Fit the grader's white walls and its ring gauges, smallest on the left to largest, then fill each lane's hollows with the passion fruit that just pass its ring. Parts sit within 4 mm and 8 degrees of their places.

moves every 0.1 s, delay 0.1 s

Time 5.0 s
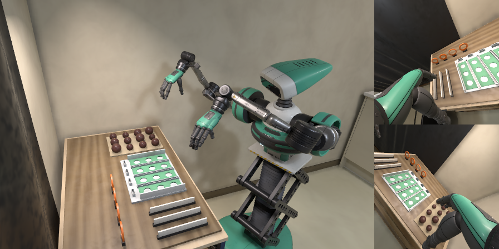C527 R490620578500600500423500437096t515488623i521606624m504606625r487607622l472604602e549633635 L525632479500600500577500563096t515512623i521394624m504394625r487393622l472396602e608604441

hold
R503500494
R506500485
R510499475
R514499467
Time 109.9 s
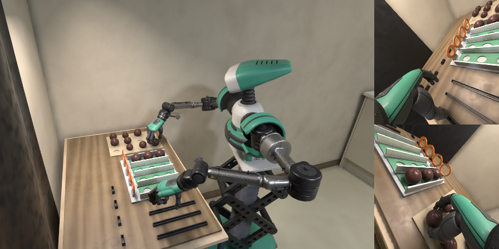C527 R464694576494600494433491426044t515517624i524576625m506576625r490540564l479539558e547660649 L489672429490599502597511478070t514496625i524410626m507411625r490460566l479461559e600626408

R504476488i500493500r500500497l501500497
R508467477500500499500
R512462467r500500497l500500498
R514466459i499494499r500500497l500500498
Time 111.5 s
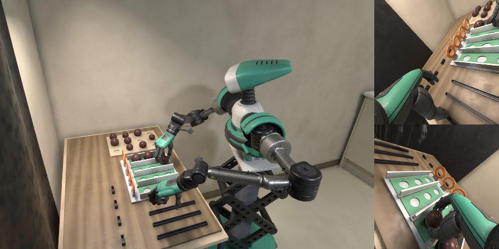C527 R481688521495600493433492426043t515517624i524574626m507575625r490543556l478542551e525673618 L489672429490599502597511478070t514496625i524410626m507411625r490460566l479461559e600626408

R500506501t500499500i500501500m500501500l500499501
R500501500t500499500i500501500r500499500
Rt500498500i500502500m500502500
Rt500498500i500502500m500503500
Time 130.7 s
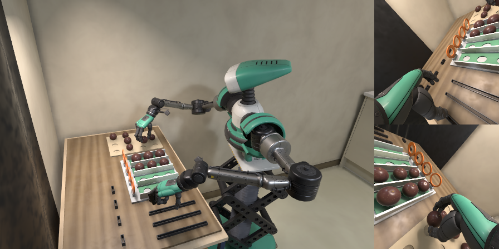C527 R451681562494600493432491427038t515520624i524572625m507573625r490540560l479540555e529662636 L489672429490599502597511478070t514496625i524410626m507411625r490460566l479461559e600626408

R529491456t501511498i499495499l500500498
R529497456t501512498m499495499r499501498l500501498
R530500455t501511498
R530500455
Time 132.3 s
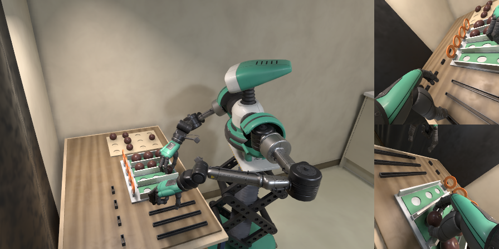C527 R489691504494600494433492426038t515520624i524572625m506573625r490543556l478542551e520674604 L489672429490599502597511478070t514496625i524410626m507411625r490460566l479461559e600626408

R500501500t500499500i500502500
Rt500498500i500502500m500502500
Rt500498500i500502500m500503500
Rt500497500i500503500m500504500
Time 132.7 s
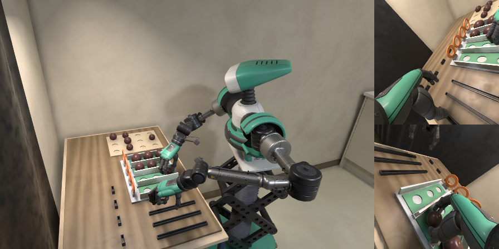C527 R489693504494600494433492426041t515518624i524574625m506575625r490543556l478542551e521674604 L489672429490599502597511478070t514496625i524410626m507411625r490460566l479461559e600626408

Ri500504500r500499502l500499501
R500498501r500499504l500498504
R498488503t500494500i500507500m500506500l501498506
R494477507t500494500r500499506l500500504
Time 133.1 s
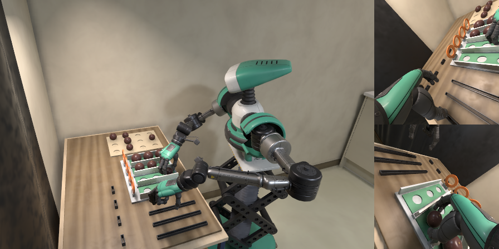C527 R488692504494600494433492426048t515515624i524578625m506579625r490542558l478541552e521674604 L489672429490599502597511478070t514496625i524410626m507411625r490460566l479461559e600626408

R483472518l500500502
R473474529r500499505l500500502
R467482537r500500502
R464491541r500500502
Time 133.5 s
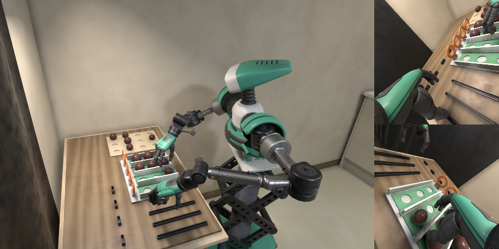C527 R482682511494600494433491426059t515510624i524584625m506584625r490540564l478540557e518670608 L489672429490599502597511478070t514496625i524410626m507411625r490460566l479461559e600626408

R462497542l500500502e504489529
R463499541e505489526
R463499541e505490522
R463500541l501499501
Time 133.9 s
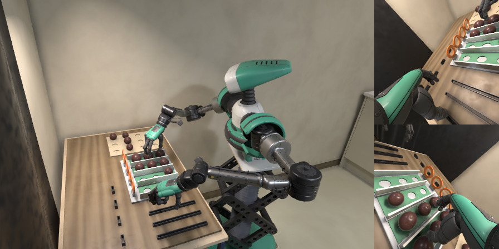C527 R466679529494600494433492426060t515509624i524584625m506584625r490540566l478540559e520665620 L489672429490599502597511478070t514496625i524410626m507411625r490460566l479461559e600626408

R462500541
R462500541
R463500541
R463500541
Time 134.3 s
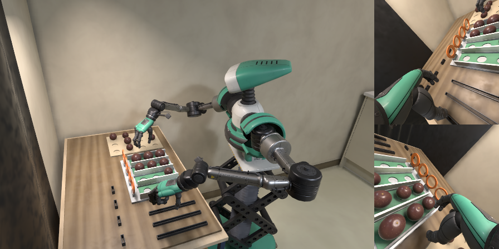C527 R452679545494600493433491426060t515509624i524584625m506584625r490540566l479539560e522661627 L489672429490599502597511478070t514496625i524410626m507411625r490460566l479461559e600626408

R463500541
R463500541
R466502538
R468503535
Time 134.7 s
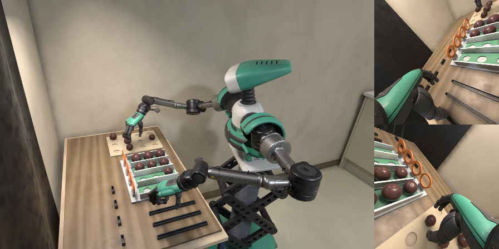C527 R434680566495600493433492426060t515509624i524584625m506584625r490540566l479539560e520658628 L489672429490599502597511478070t514496625i524410626m507411625r490460566l479461559e600626408

R474504529
R480504522
R489502512
hold
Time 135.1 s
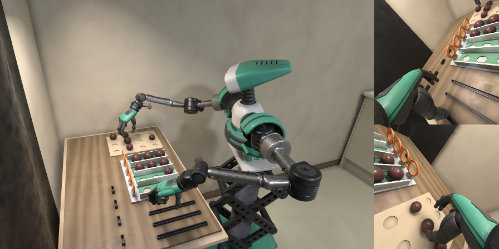C527 R423681579495600493433492426060t515509624i524584625m506584625r490540566l479539560e517655625 L489672429490599502597511478070t515496625i524410626m507411625r490460566l479461559e600626408

R500499500
hold
hold
R500509500
R500518499t500503500i500497500m500497500
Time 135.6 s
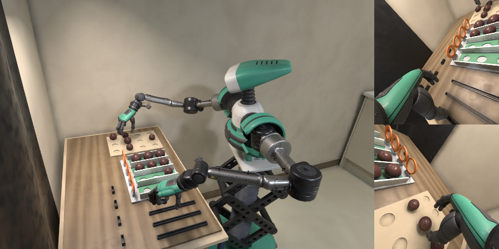C527 R422681580494600494433491426060t515509624i524584625m506584625r490540566l479539560e517655625 L489672429490599502597511478070t514496625i524410626m507411625r490460566l479461559e600626408

R500523499500501500500i500498500m500498500
R500522500t500508500i500496500m500496500r500500498l500500498
R500520500t500504500i500496500m500496500r499500500l500500499
R500516500t500504500i500495500m500495500r500500501l500501500
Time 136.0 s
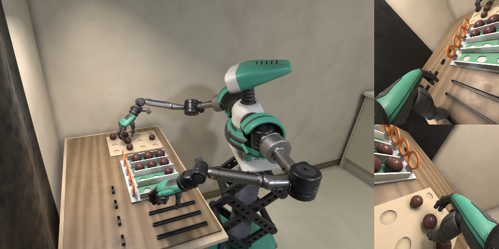C527 R422689580494600494432492427055t515512624i524582625m506582625r490540566l479539560e518658624 L489672429490599502597511478070t514496625i524410626m507411625r490460566l479461559e600626408

R500509500t500504500i500495500m500495500l500500501
Ri500495500m501495500
Rt500504500i500495500m501495500
Rt500499500i500495500m500495500
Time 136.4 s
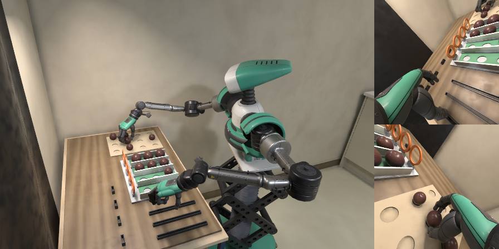C527 R422695579494600494432491427043t515518624i524575625m506576625r490540566l479539560e519659624 L489672429490599502597511478070t514496625i524410626m507411625r490460566l479461559e600626408

Rt500501500i500499500m500499500
Rt500506499i500499500m500499499r500500499l500500499
Rt501512498i499498499m500498498r500500497l501500497
Rt501513498i499496499m500495498
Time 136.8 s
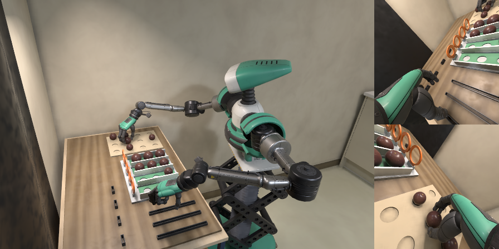C527 R422695579494600494432491427041t515517624i524573626m506574626r490540566l478539560e519659624 L489672429490599502597511478070t514496625i524410626m507411625r490460566l479461559e600626408

R500498500t501511498i499495499r500500497l501501497
R502488497i499493499m500494499r500500497l501500497
R506476492l500500498
R511467484r500500497l500500498e499491506
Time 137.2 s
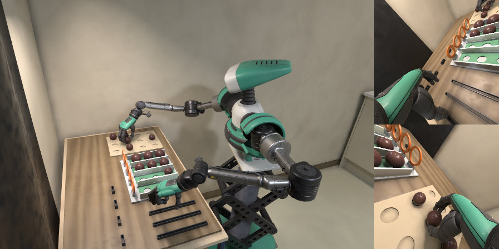C527 R422694579494600494432492427038t515520624i524574625m506573625r490540563l479539556e518659624 L489672429490599502597511478070t514496625i524410626m507411625r490460566l479461559e600626408

R516463476e499490506
R522468468t500511498i500495499r500500497l500501498
R525477463
R527488460
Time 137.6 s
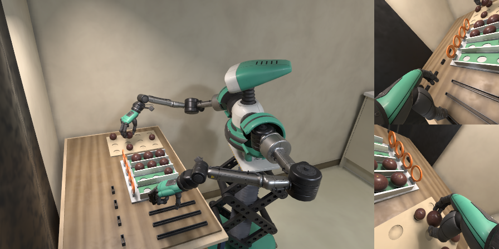C527 R427680571494600494432491427038t515520624i523573625m507573625r491540560l479540554e518656626 L489672429490599502597511478070t515496625i524410626m507411625r490460566l479461559e600626408

R528496458r499501498l500501498
R529499457
R529499456
R529500457500499500500r500502499l500501499
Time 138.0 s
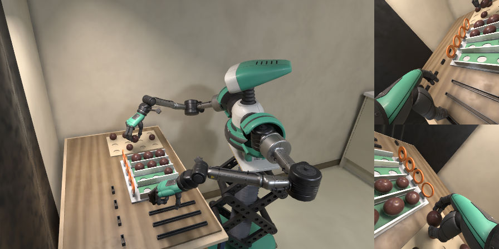C527 R440676551494600494432491427038t515520624i524573625m507573625r490541557l478541551e518658624 L489672429490599502597511478070t514496625i524410626m507411625r490460566l479461559e600626408

R528500457
R528500457
R528499457
R529499457
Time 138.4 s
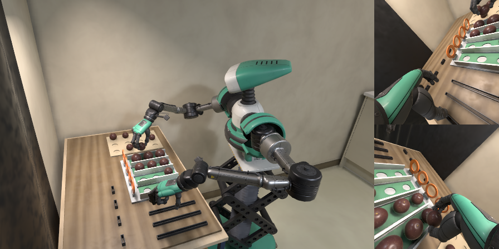C527 R452676532494600494433491426038t515520624i524573625m507573625r490543556l478542550e516661617 L489672429490599502597511478070t514496625i524410626m507411625r490460566l479461559e600626408

R529500457
R528503458
R526506460
R523513464499500500500
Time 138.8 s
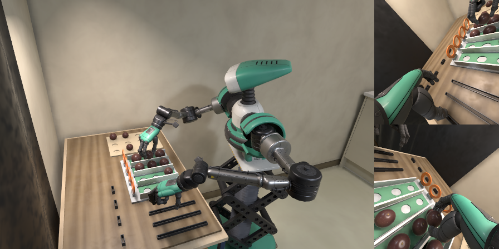C527 R464676513494600494433491426038t515520624i524573625m507573625r490543556l478542550e513663606 L489672429490599502597511478070t514496625i524410626m507411625r490460566l479461559e600626408

R520519470e502507483
R515522479
R509523487
R504523494
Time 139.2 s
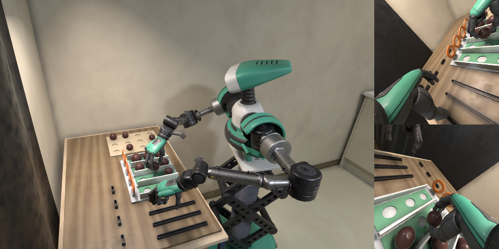C527 R472684499494600493433491427038t515520624i524573625m507573625r490543556l478542550e514666598 L489672429490599502597511478070t515496625i524410626m507411625r490460566l479461559e600626408

R501521499t501508499i499496499m500496499
R500513501t500503500i500499500m500499500
R500506501t500499500i500501500m500501500
Rt500499500i500501500
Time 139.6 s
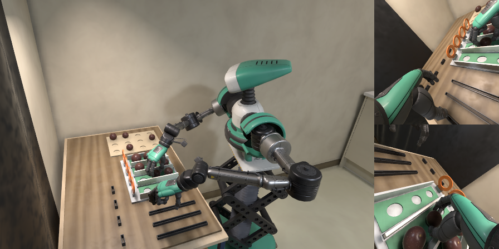C527 R473692498494600493433491426038t515520624i524573625m507573625r490543556l478542550e516670598 L489672429490599502597511478070t514496625i524410626m507411625r490460566l479461559e600626408

Rt500498500i500502500m500502500
Rt500498500i500503500m500503500
Rt500497500i500503500m500503500
Rt500498500i500503500m500503500r500499501l500499501
